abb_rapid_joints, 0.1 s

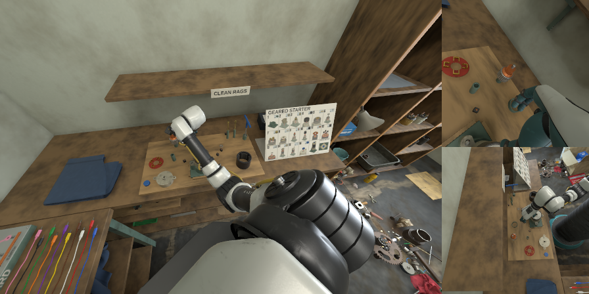R joints 25 9 99 2 -93 9, 524 -306 177, -11 -2 -99, 98 -20 -10, 58, tips 15 11 124, 24 83 126, 6 85 126, -10 41 66, -21 39 59. Torso joints 424. Base. Head -44 49. Camera 50 -58 724, 47 -46 -75, -69 -72 0
MoveAbsJ [24.8,9.5,99.4,1.6,-93.4,9.4], vmax, fine, tool0;
g_MoveTo 58.3;
Set_thumb [15.1,10.8,124.4];
Set_index [23.6,83.1,125.6];
Set_middle [6.2,85.1,125.7];
Set_ring [-9.9,40.7,65.5];
Set_little [-21.1,38.9,59.4];
Set_torso [423.6];
Set_base [0.0,0.0,0.0];
Set_head [-44.0,48.5];

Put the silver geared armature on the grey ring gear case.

MoveAbsJ [31.9,8.2,87.2,2.9,-86.0,5.7], vmax, fine, tool0;
g_MoveTo 47.7;
Set_thumb [15.1,14.8,124.4];
Set_index [23.6,78.1,125.6];
Set_middle [6.2,80.1,125.7];
Set_ring [-9.9,40.7,65.7];
Set_little [-20.7,38.6,59.4];
Set_base [-0.2,-0.1,0.0];
Set_head [-43.9,48.5];
